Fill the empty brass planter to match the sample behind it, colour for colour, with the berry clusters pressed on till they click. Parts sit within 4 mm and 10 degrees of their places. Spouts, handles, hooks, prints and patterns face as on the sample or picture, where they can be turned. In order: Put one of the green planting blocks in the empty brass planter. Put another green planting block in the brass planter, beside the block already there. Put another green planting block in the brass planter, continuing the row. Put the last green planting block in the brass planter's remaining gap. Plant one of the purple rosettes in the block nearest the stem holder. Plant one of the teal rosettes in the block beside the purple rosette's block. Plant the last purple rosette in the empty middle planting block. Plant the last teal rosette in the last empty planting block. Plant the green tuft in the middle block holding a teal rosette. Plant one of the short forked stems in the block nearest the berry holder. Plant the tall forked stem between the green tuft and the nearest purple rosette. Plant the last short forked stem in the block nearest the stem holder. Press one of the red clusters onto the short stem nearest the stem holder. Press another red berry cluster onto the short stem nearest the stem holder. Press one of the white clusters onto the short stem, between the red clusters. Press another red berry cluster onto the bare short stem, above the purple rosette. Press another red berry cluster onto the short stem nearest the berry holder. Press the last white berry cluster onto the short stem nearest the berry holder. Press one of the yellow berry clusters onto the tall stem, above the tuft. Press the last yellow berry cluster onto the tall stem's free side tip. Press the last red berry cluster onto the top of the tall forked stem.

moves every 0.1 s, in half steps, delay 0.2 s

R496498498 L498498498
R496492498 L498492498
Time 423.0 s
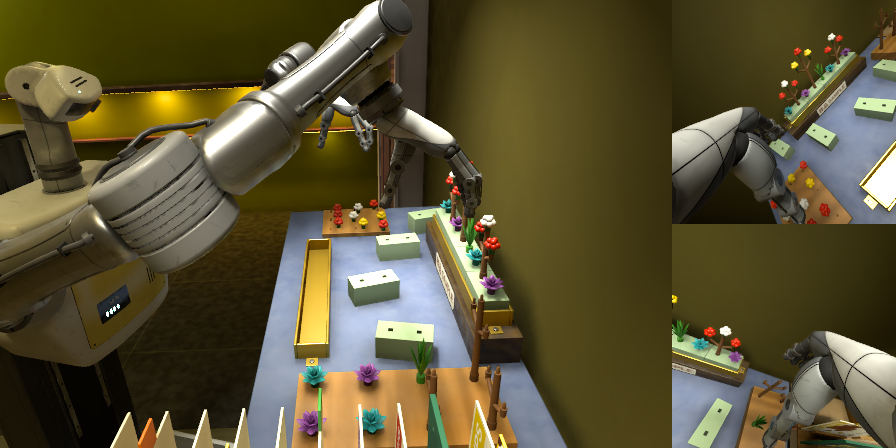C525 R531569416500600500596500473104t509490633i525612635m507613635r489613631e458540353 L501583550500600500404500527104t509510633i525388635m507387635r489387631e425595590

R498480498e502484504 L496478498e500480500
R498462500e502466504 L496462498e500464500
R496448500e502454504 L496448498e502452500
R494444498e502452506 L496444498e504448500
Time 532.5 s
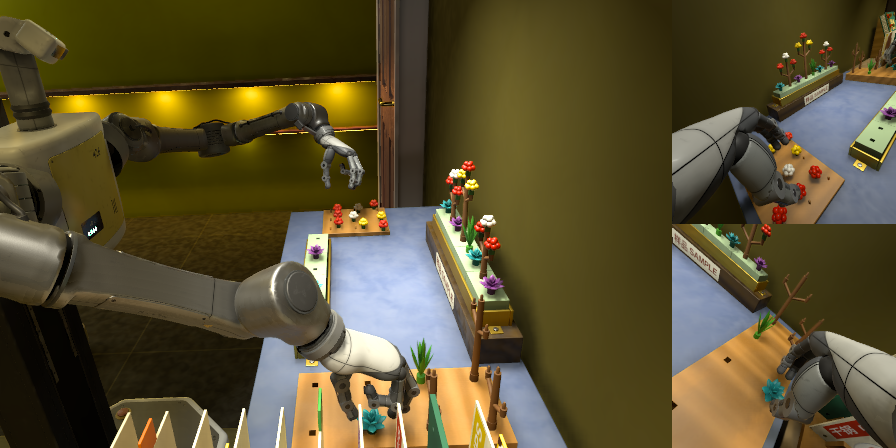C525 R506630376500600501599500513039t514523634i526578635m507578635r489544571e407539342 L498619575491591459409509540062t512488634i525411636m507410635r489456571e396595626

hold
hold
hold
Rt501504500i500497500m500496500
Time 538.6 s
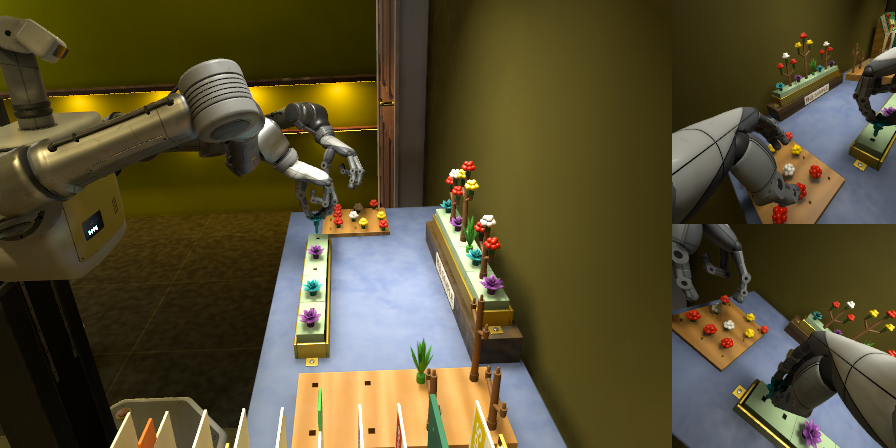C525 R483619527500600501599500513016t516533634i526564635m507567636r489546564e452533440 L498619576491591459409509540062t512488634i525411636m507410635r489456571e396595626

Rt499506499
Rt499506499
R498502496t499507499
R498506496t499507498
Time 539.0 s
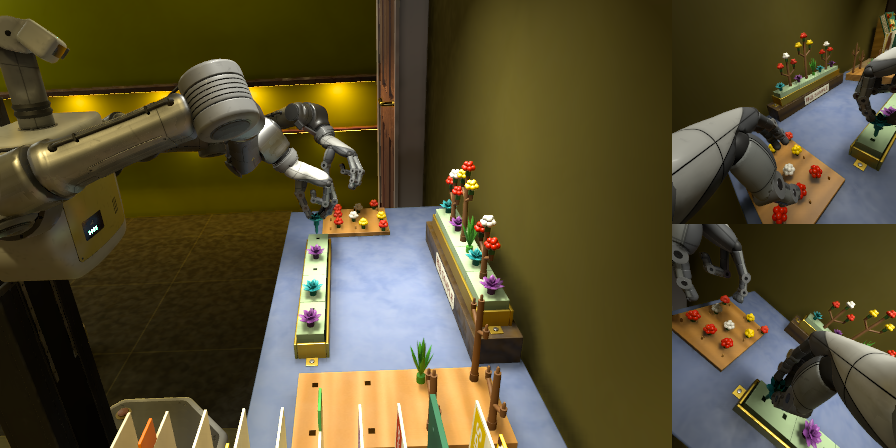C525 R483619526500600501599500513016t516533634i526564635m507567636r489546564e452533440 L498619576491591459409509540062t512488634i525411636m507410635r489456571e396595626

R500510496t499507498
R500512498t499506498
R500514498t499506498
R498514498t499506498
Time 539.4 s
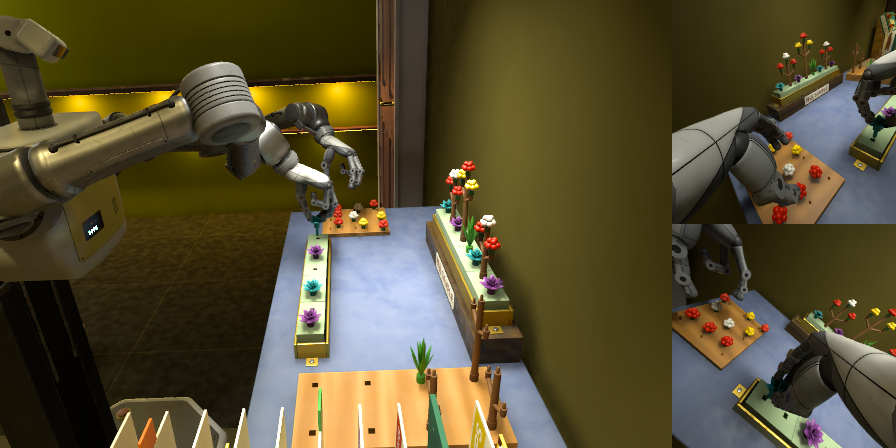C525 R483621526500600500599500512016t516533634i526564635m507567636r489546564e452534439 L498619576491591459409509540062t512488634i525411636m507410635r489456571e396595626

R498510498t499506499
R498508498t499506499
R498508498t499507499
Rt499507498
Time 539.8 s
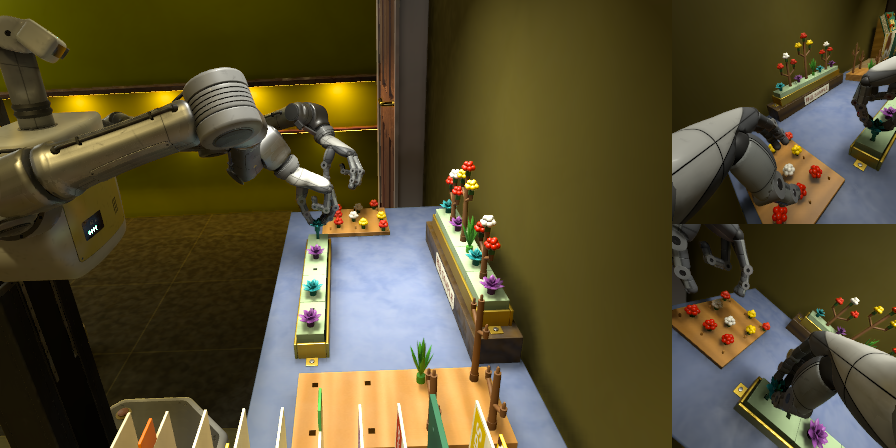C525 R483623526500600501599500513016t516533634i526564635m507566636r489546564e453536440 L498619576491591459409509540062t512488634i525411636m507410635r489456571e396595626

Rt499507498
Rt499506498
Rt499507498i499498499
R496506496500500500500t499508498i499497499r500500499
R494506496500498498500t499508498m500495498
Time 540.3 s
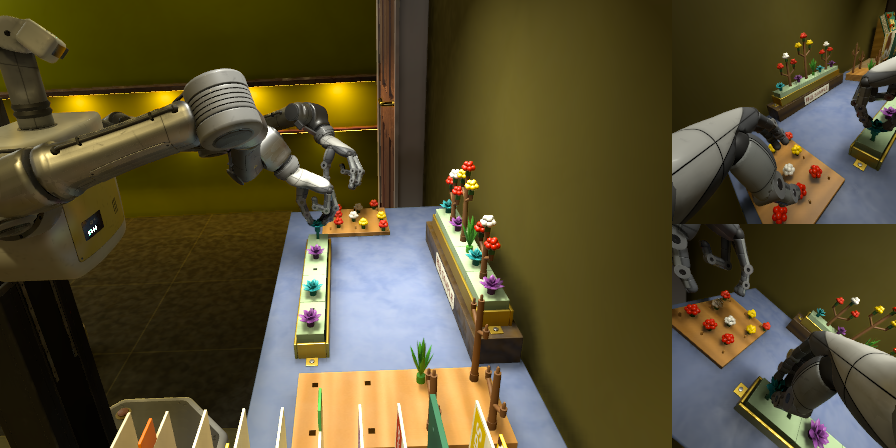C525 R483623526500600501599500513016t516533634i526564635m507567636r489546564e453536440 L498619576491591459409509540062t512488634i525411636m507410635r489456571e397595626

R494510498500498494500t499508498r500500498
R494514498500496494500t499508498
R496520498498498496500t499508498
R496528496t499508498e502516510
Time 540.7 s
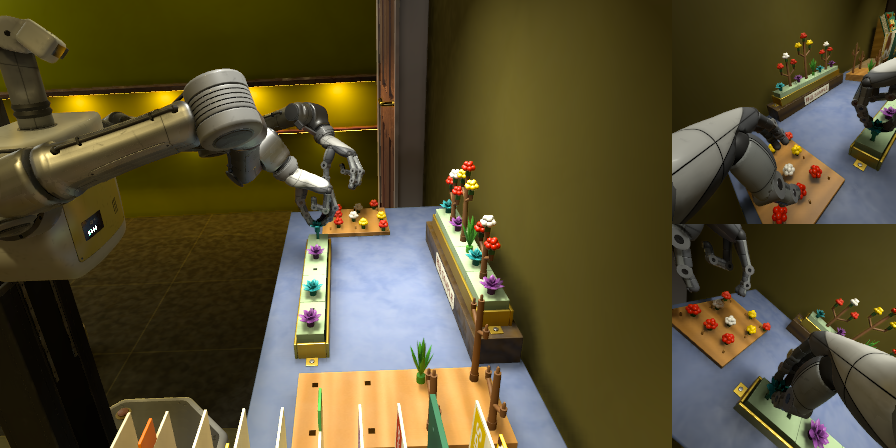C525 R483624526503600501599497514016t516533634i525564635m507566635r489546563e453537440 L498619576491591459409509540062t512488634i525411636m507410635r489456571e397595626

R498534496500500500500t499508499e504522508
R498536498t499508498e506526504
R498532498t499508498m500495499e506526506
R498526496t499508498e504520506
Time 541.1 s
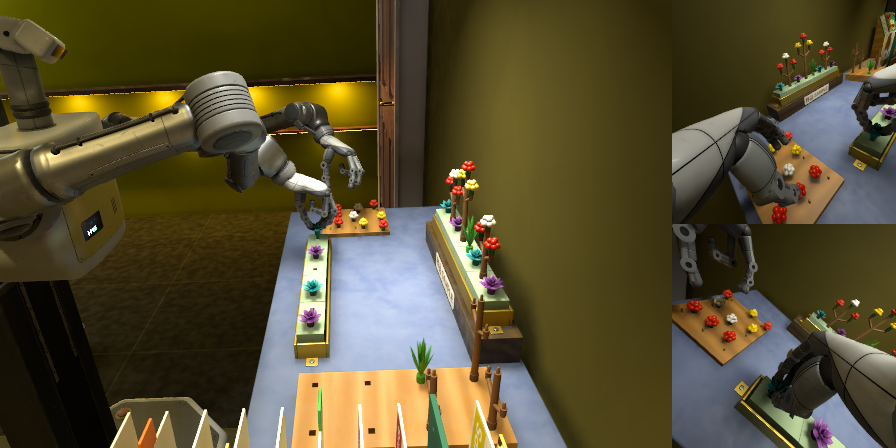C525 R483627526505600500599495515016t516533634i525563635m507566635r489546562e453539441 L498619576491591459409509540062t512488634i525411636m507410635r489456571e397595626

Rt499508498
hold
hold
R498510498t501511498i500496499m500493498
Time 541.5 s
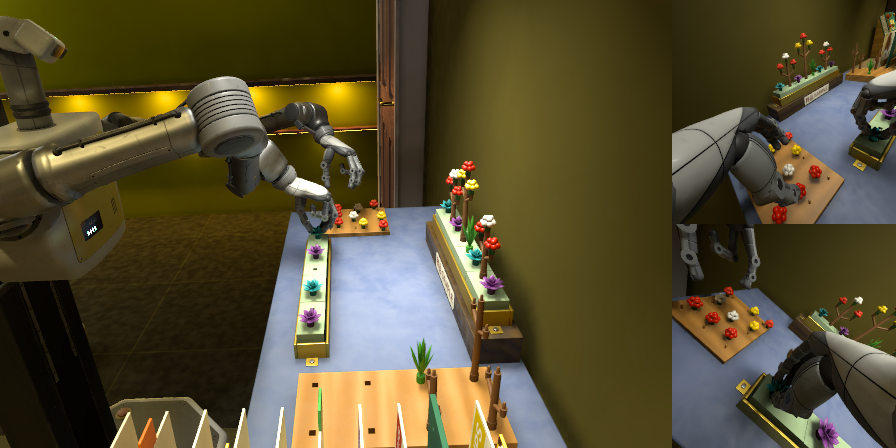C525 R483629526505600500599495515015t516533634i525564635m507566635r489546562e454540441 L498619576491591459409509540062t512488634i525411636m507410635r489456571e397595626

R496504498t501512497i499495498r500500501
Rt500504499i500498499m500498499r500500501
Rt500499500i500501500m500500499r500500499
Rt500499500m500501500r500500499
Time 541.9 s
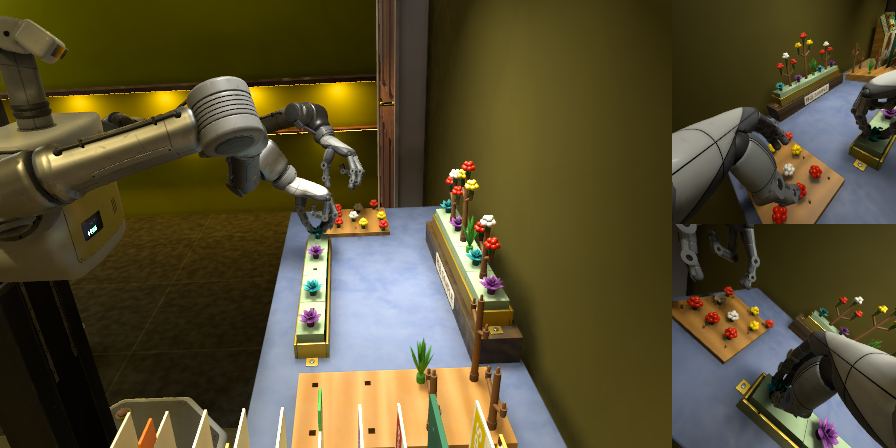C525 R483629526505600500599495515015t516534634i525563635m507567636r489546562e454539441 L498619576491591459409509540062t512488634i525411636m507410635r489456571e397595626

R498504498t500498500i500501500m500501500
Ri500501500m500502500
Rt499495500i499504500m500504500
Rt498491500i500509500m500509500r500499503
Rt498488500i500510500m500511500r500499506
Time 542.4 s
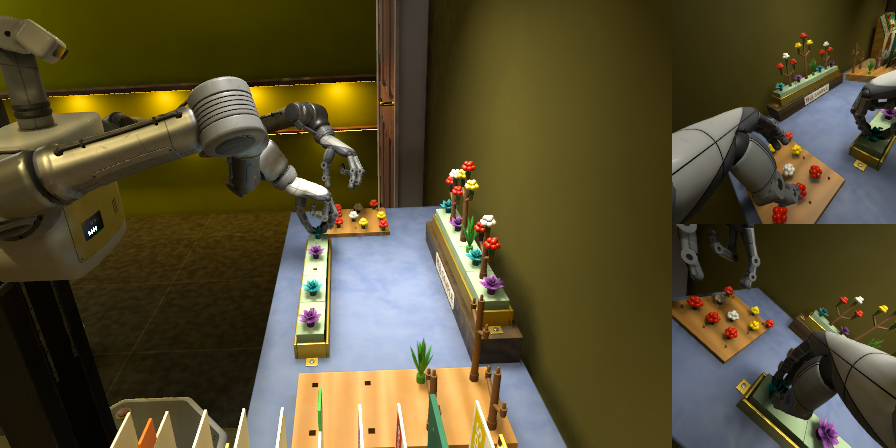C525 R483629526505600500599495515018t516533633i526565635m507568635r489546562e454540441 L498619576491591459409509540062t512488634i525411636m507410635r489456571e397595626

Rt498488501m500506500r500499506
Rt498491501m500501500r500499506
Rt500500501
Rt501505500
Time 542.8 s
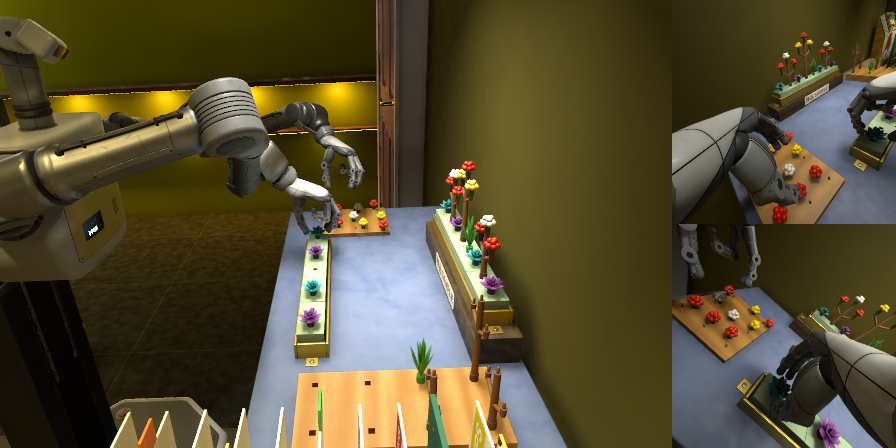C525 R483629526504600500599496515041t513519634i525576635m507578635r490544569e454540441 L498619576491591459409509540062t512488634i525411636m507410635r489456571e396595627

Rt501506500
Rr500500501
R498496498
R498492498
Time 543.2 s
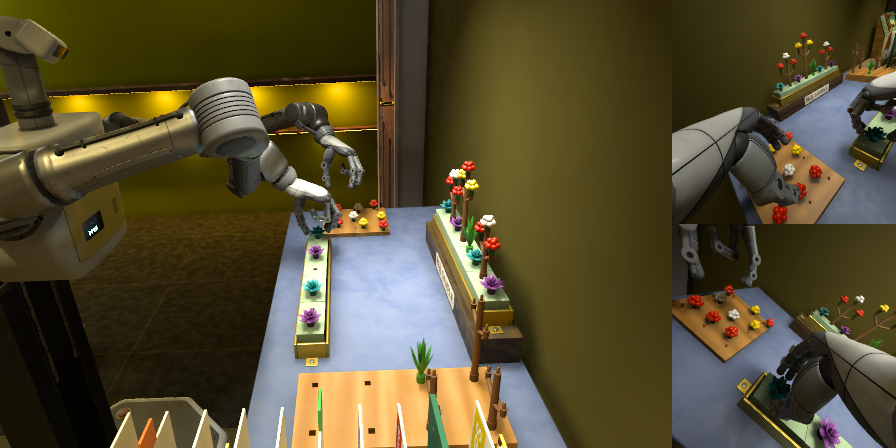C525 R483629526505600500599496515036t514525634i525576635m507577635r490543571e454540441 L498619576491591459409509540062t512488634i525411636m507410635r489456571e396595627

R498486496
R500478492
R502472484t500498500i500503500m500502500
R512470458t499496500i500504500m500504500
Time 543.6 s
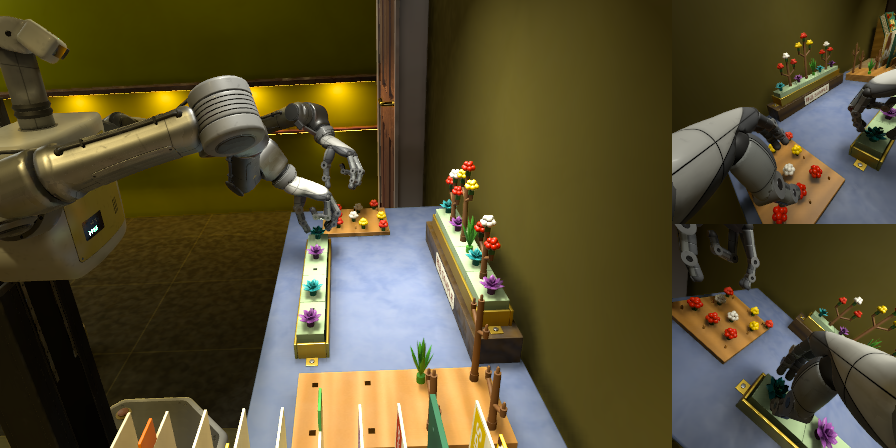C525 R483627526505600500599495515035t514525634i525576635m507577635r490544571e453538440 L498619576491591459409509540062t512488634i525411636m507410635r489456571e396595627

R522472432e500476438
R530478410500498502500e500478418
R532482400e496480410
R534484394
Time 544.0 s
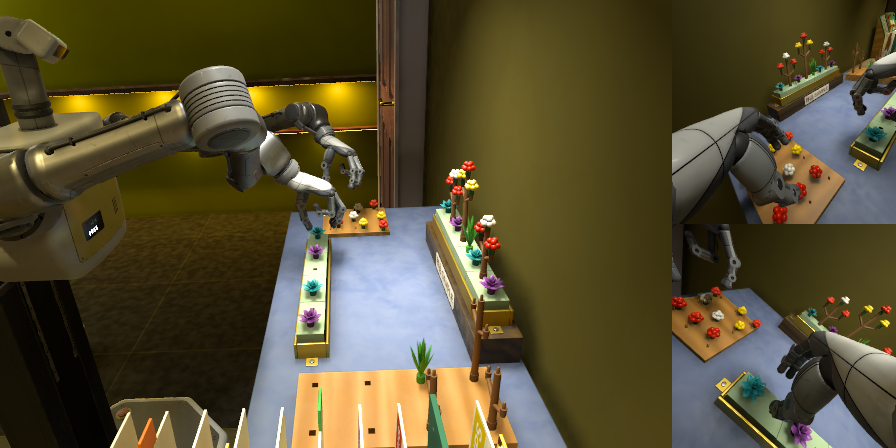C525 R486622516505600500599495515042t514522634i525580635m507580635r490544571e453535432 L498619576491590458409509540062t512488634i525411636m507410635r489456571e396595626

R534484394
R536484394500498502500
R536486394e480494412
R534488394e476492422
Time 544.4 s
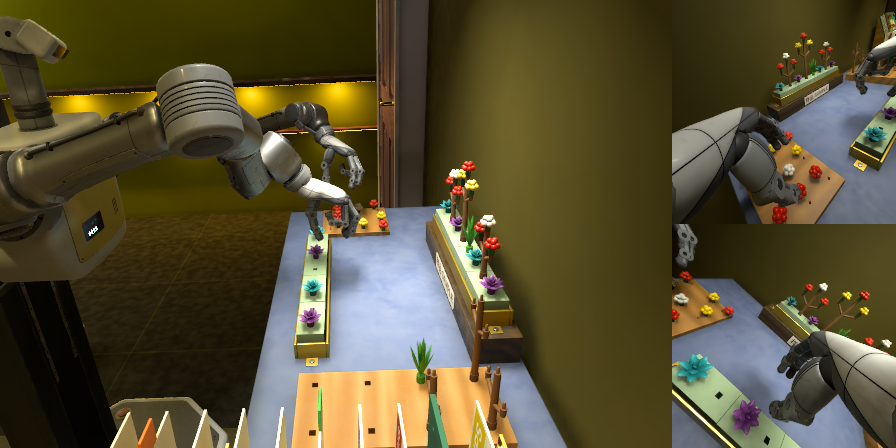C525 R495618492504600500599496516043t514521634i525580635m507581635r490544571e451531406 L498619576491590458409509540062t512488634i525411636m507410635r489456571e396595627

R534486396e472492424
R536488394500500502500e470496424
R536488394500498502500e468498430
R536490394e468502434
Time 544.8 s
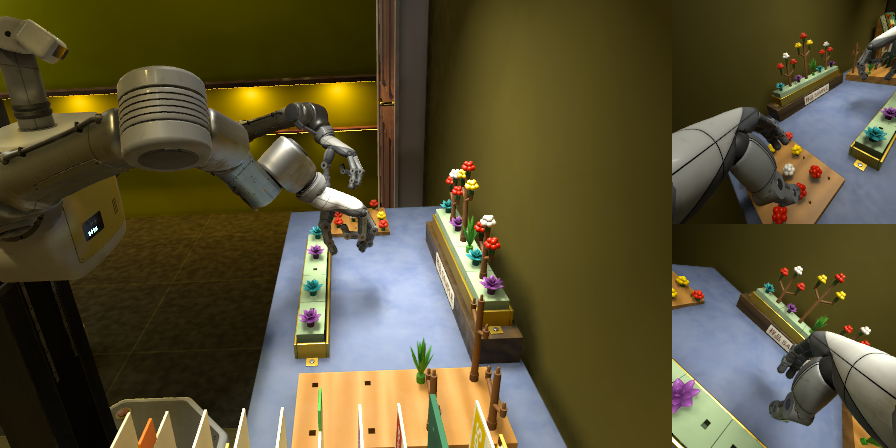C525 R502616472503600500599497517043t514521634i525580635m507581635r490544571e446530393 L498619576491590458409509540062t512488634i525411636m507410635r489456571e396595627

R534490396e466500440
R534490396e466498446
R534492394500498502500
R534492394
